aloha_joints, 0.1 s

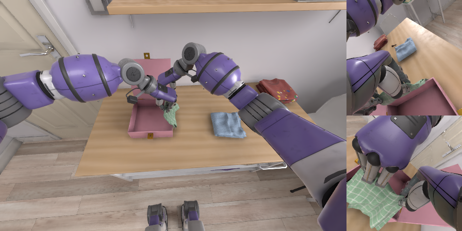R joints 80 19 -48 74 74 -76 -53, 572 -12 902, 12 0 -99, 2 100 0, 0, tips 15 37 124, 21 49 125, 4 47 125, -12 47 121. L joints 103 34 -92 98 95 -48 -34, 473 -9 903, 7 0 -100, 2 100 0, 0, tips 13 -33 123, 21 -45 124, 4 -46 125, -13 -47 122. Torso joints 437. Base. Head -5 55. Camera 156 -6 1309, 57 -5 -82, -9 -100 0
[1.799, 0.592, -1.613, 1.716, 1.659, -0.840, -0.595, 0.00, 0.013, -0.033, 0.123, 0.021, -0.045, 0.124, 0.004, -0.046, 0.125, -0.013, -0.047, 0.122, 1.404, 0.326, -0.841, 1.296, 1.292, -1.323, -0.932, 0.00, 0.015, 0.037, 0.124, 0.021, 0.049, 0.125, 0.004, 0.047, 0.125, -0.012, 0.047, 0.121, 0.437, 0.000, 0.000, 0.000, -0.086, 0.961]

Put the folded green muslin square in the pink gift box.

[1.796, 0.597, -1.614, 1.717, 1.658, -0.839, -0.599, 0.00, 0.021, -0.070, 0.104, 0.018, -0.023, 0.111, 0.005, -0.034, 0.118, -0.013, -0.047, 0.121, 1.405, 0.319, -0.842, 1.283, 1.292, -1.321, -0.937, 0.00, 0.021, 0.077, 0.101, 0.018, 0.023, 0.110, 0.005, 0.035, 0.118, -0.012, 0.047, 0.121, 0.437, 0.000, 0.000, 0.000, -0.087, 0.961]
